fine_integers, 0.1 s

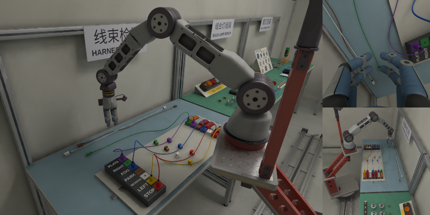R 825 -4 964, -1 0 -100, -73 69 1, 17, tips 19 -17 147, 18 17 147, -18 17 147, -18 -17 147. Base. Camera 236 792 1527, 33 -84 -44, -93 -38 3
82537,-398,96384,12375,-28801,-129,1745,1863,-1665,14669,1842,1680,14659,-1842,1686,14677,-1842,-1687,14673,0,0,0

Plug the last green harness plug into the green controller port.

85968,4091,92406,14896,-27803,-294,1725,1867,-1670,14667,1842,1713,14669,-1842,1695,14662,-1842,-1661,14696,-2,-1,-1
